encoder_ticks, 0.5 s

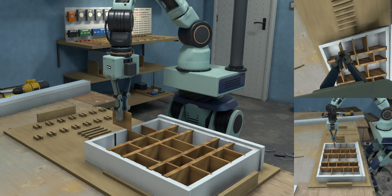R joints 22 40 45 102 -35 53 -51, 513 93 935, -1 -1 -100, -100 1 1, 5. Torso joints 371. Base. Camera 1201 867 1268, -69 -67 -26, -70 72 1
2302,2504,2560,3213,1648,2650,1468,5,371,0,0,2048

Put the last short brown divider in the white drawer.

2294,2511,2556,3214,1644,2640,1476,0,372,0,0,2048
